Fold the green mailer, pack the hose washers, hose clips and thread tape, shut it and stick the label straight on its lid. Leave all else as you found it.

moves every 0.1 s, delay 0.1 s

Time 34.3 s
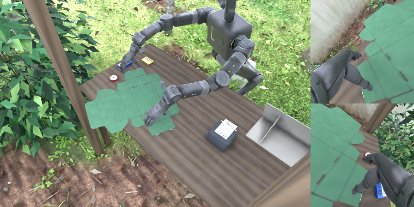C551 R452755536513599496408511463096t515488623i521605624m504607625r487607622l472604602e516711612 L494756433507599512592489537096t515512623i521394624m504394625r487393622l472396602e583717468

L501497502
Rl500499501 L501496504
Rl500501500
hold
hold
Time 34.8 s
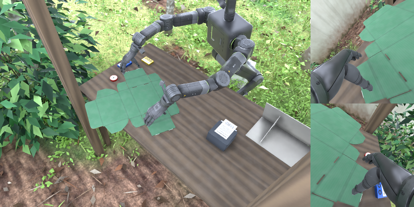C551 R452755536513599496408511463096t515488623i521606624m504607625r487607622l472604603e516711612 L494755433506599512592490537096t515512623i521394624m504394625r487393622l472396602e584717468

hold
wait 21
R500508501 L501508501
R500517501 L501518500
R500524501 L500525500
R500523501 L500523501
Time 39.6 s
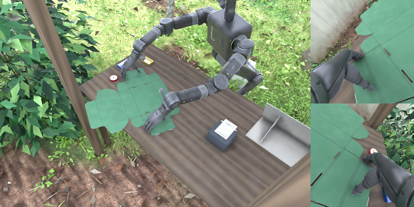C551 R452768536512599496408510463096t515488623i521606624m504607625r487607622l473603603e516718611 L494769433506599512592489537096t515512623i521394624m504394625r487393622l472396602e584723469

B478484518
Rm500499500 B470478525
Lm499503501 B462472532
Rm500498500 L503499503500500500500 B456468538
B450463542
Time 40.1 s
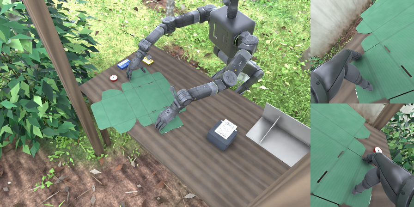C551 R464768536513599497411510456096t515488623i521606624m504607625r487607622l473603603e522718617 L513768436505599512589490543096t515512623i521394624m504392625r487393622l472396602e601724478

B447460546
Lm500504501 B445458548
B445458548
Lm500503500 B445459546
B448461545
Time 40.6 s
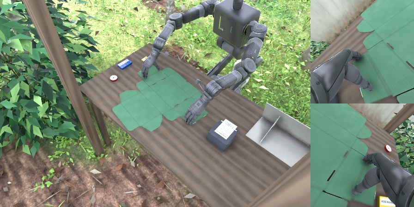C551 R491768540513599499419510442096t515488623i521606624m504606625r487607622l473603603e536718629 L556768450503599513581490557096t515512623i521394624m504393625r487393622l472396602e635724506

B451463542
L501499501 B457467538
B463472532
Lm500500501 B470478525
Lm500498500 B478485518
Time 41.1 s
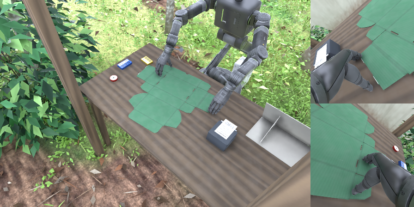C551 R515768548513599501428510431096t515488623i521606624m504606625r487607622l473603603e546718641 L592768467501599513572490569096t515512623i521394624m504395625r487393622l472396602e661723534

B487491511
hold
hold
hold
hold
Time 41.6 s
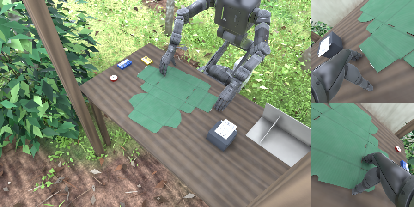C551 R520768550513599501431510428096t515488623i521606624m503605625r487607622l473603603e548718644 L600769472501599513569490571096t515512623i521394624m504394625r487393622l472396602e667723542

Rm501503500
hold
hold
R500499502500500500500
Rm501502501
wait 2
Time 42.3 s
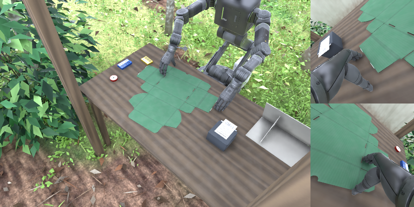C551 R520768550512599501431509429096t515488623i521606624m504606626r487607622l473603603e548718645 L600769472501599513569490571096t515512623i521394624m504394625r487393622l472396602e668723542

hold
hold
Rm499501499
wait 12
Rm499500500
hold
hold
R500487503m500499501 L500486504
R499476507 L499475508
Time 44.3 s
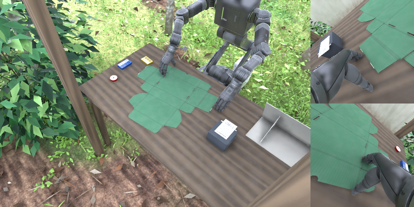C551 R520768550513599501431510429096t515488623i521606624m504607625r487607622l472603603e548718645 L600769472501599514569490571096t515512623i521394624m504394625r487393622l472396602e668723542

R497470518500500499500 L497469518500500500500
R495476531 L496475530501500499500
R492483542501500498500m500500499 L492484541
R490491549502500498500 L490490548502500498500
R489495553502500498500e477499546 L489494552
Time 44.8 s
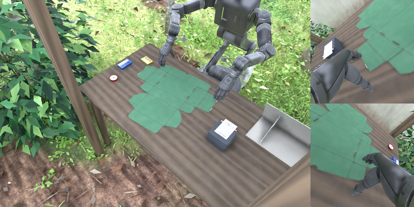C551 R518757563514599502431511429096t515488623i521606624m504606625r487607622l472603603e540714656 L597757485502599514569489571096t515512623i521394624m504394625r487393622l472396602e675724540

R490495553502500498500e481498546 L489494552502500498500
R490495553502500497500e484499546 L490495553503500498500
R490496551502500497500e488500544 L490494551e500502500
R491497546502500498500 L491496545502500499500
R494496536502500498500 L493494535502501499500
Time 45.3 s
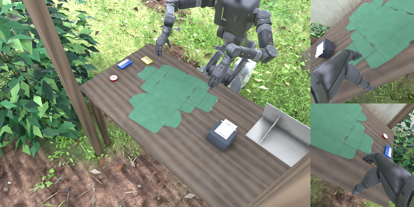C551 R512755590517598505431515429096t515488623i521606624m504606625r487607622l472603603e530714681 L592755512505598517569485571096t515512623i521394624m504394625r487393622l472396602e680728540

R497498522 L496498522
hold
hold
hold
hold
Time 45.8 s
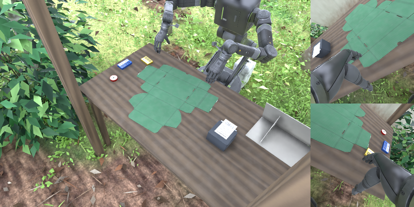C551 R511755597519598506431518430096t515488623i521606624m504606625r487607622l472603603e529714690 L591755519506598518569483570096t515512623i521394624m504394625r487393622l472396602e679728540

hold
L501498500
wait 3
B503500501
B510498504
B521497508
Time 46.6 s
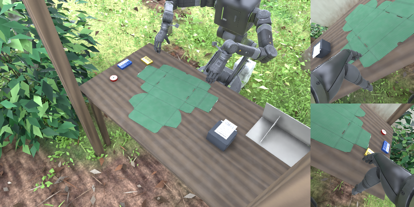C551 R511754597519598506431518430096t515488623i521606624m504606625r487607622l472603603e529713689 L591754519506598519569483570096t515512623i521394624m504394625r487393622l472396602e679728540

R499501499500500500500 B532495512
B541494515
B548493518
L500499500 B553492520
B557492521
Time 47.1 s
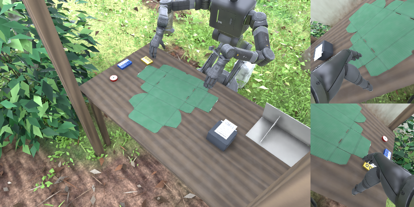C551 R501755579518598507434518427096t515488623i521606624m504606625r487607622l472603603e514714672 L584754505505598519566483573096t515512623i521394624m504394625r487393622l472396602e671728530

B556492521
B554493520
B549493518
B543494516
B534495513
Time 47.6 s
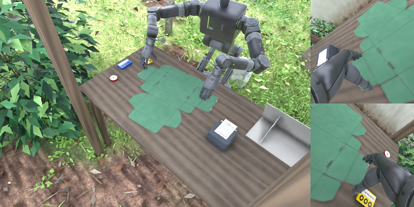C551 R485755549518598509440518422096t515488623i521606624m504606625r487607622l472603603e491713644 L573754481503598519560483578096t515512623i521394624m504394625r487393622l472396602e659728513

B524496509
B514498505
hold
hold
hold
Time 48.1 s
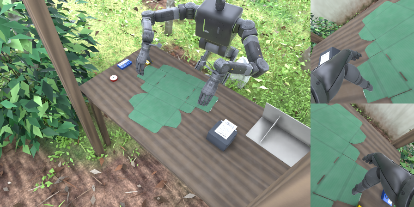C551 R479754538518598509442518420096t515488623i521606624m504606625r487607622l472603603e483713632 L570754472503598519558483580096t515512623i521394624m504394625r487393622l472396602e655728506

hold
R499501499
hold
hold
hold
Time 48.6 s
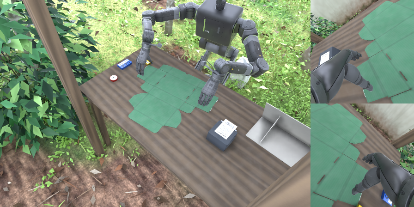C551 R480755538518598509442518420096t515488623i521606624m504606625r487607622l472603603e483713632 L570754472503598519558483580096t515512623i521394624m504394625r487393622l472396602e654728506

L501498501
hold
R501501501 L500501501
R501509501 L500509502
R501518502 L501519502
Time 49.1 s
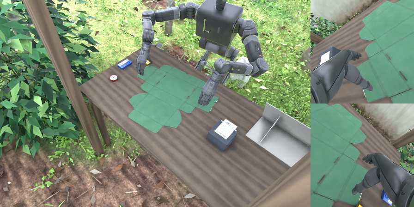C551 R480755538517598509442518420096t515488623i521606624m504606625r487607622l472603603e483714632 L570754472503598519558483580096t515512623i521394624m504394625r487393622l472396602e655728506

R501524502 L501524502
R501524502 L501524502
R501519502 L501519502
R500512501 L501513501
R501506501 L501506501
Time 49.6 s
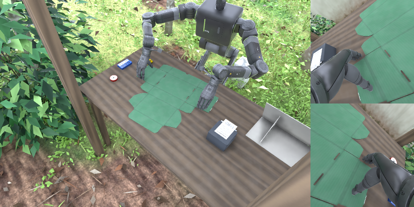C551 R480766538517598509442518420096t515488623i521606624m504606625r487607622l472603603e483719633 L570765473503598519558483580096t515512623i521394624m504394625r487393622l472396602e656733508

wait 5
R501498500
hold
hold
hold
hold
R501500500 L501500501
R501501501
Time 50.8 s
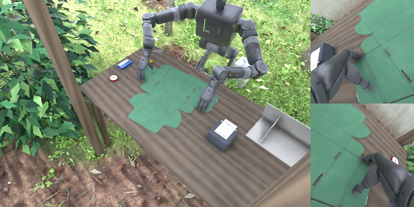C551 R480767538517598509442518420096t515488623i521606624m504606625r487607622l472603603e484719633 L570767473503598519558483580096t515512623i521394624m504394625r487393622l472396602e656734508

R501502501 L501501501
R501501501 L500500501
R501502501 L500500501
L500500501
hold
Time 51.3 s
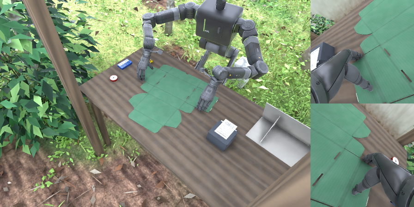C551 R480768538517598508442517420096t515488623i521606624m503606625r487607622l472603603e484720633 L570768473503598519558483580096t515512623i521394624m504394625r487393622l472396602e656734508

Rm501501501
hold
hold
hold
L500500501
hold
L501501501
Lm501500500
R501501501m501502500
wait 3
B499501500
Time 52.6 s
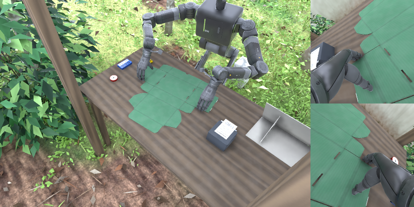C551 R480768538517598508442517420096t515488623i521606624m504606625r487607622l472603603e484720633 L570768473502598518558484580096t515512623i521394624m504394625r487393622l472396602e657735508

Rm501502500 B498502499
B496502498
Lm500501501 B495503498
B494504498
Lm500503501 B494505498
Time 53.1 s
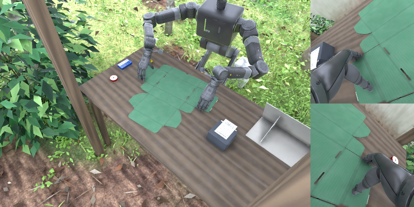C551 R481768539517598508442516420096t515488623i521606624m504610625r487607622l472603603e485720634 L571768474503598518558484579096t515512623i521394624m504391625r487393622l472396602e658735509

Rm500496501 Lm500504501 B493505497
Rm500495501 B492505497
Rm500494501 Lm499505501 B491506496
B491506496
Rm500494501 Lm499505501 B491506496
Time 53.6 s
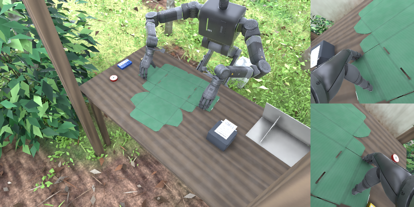C551 R485768542517598508441516421096t515488623i521606624m505609625r487607622l472603603e490720637 L574768476503598518559484579096t515512623i521394624m504393625r487393622l472396602e661735510

B491506497
Rm500495501 B492506497
B492506497
B492506497
Rm499497501 B493505497
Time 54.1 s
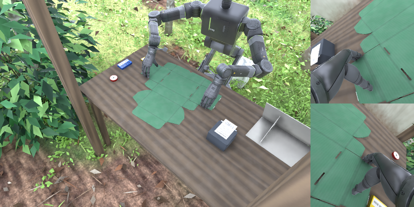C551 R489768545517598508440517422096t515488623i521606624m505606625r487607622l472603603e495720641 L577768478503598518560484578096t515512623i521394624m504394625r487393622l472396602e665735511

B494504497
B495504498
Rm500498501 B495503498
B497502499
B498501499
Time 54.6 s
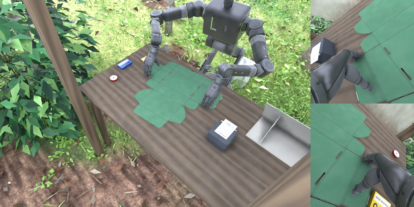C551 R492768548517598508439516422096t515488623i521606624m504607625r487607622l472603603e499720643 L579768480503598518561484577096t515512623i521394624m504394625r487393622l472396602e667735512

B498501499
B493505497
B483513493
Lm500503501 B470522488
Rm499492502 Lm500504501 B460529484
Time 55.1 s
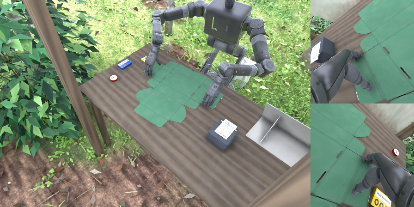C551 R495768551517598507438516423096t515488623i521606624m504610624r487607622l472603603e503720646 L582768482504598518562484577096t515512623i521394624m504392625r487393622l472396602e670734513

Rm500491502 B453533482
B451535480
Rm500496501 B453534481
B457531482
Rm500498501 B466525486
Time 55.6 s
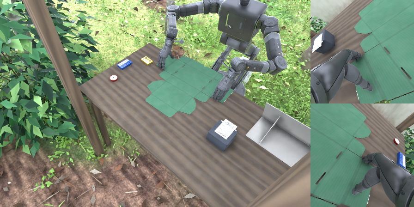C551 R520768569517598506433516427096t515488623i521606624m504604626r487607622l472603603e532720662 L602768494504598518567484572096t515512623i521394624m504394625r487393622l472396602e690735518

B476517490
Rm500499500 B489507496
hold
hold
Rm500502500
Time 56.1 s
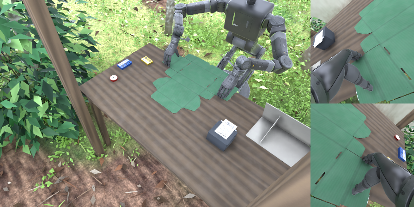C551 R528768574518598506432516429096t515488623i521606624m505602626r487607622l472603603e545720668 L608768498505598518569484571096t515512623i521394624m503396625r487393622l472396602e699735520

Rm499505500 Lm501499500
Rm499507500 Lm501498500
Rm498507500 Lm501498500
Rm498507499 Lm501498500
Rm498508499
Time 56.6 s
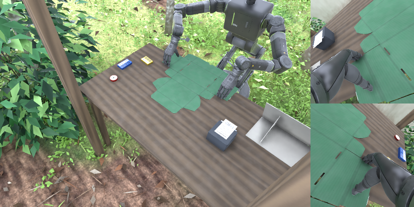C551 R528768574518598506432516429096t515488623i521606624m505602626r487607622l472603603e545720668 L608768498505598518569484571096t515512623i521394624m504395625r487393622l472396602e698735520

Rm498509499 Lm501497501
hold
R501494500500500500500 L501494501500500500500
R502483499500499500500 L501483503499501501500m501497500
R505475495499496500500m501500500 L502473509498503504500t500499500i500501500m500500499r500503500l500502501
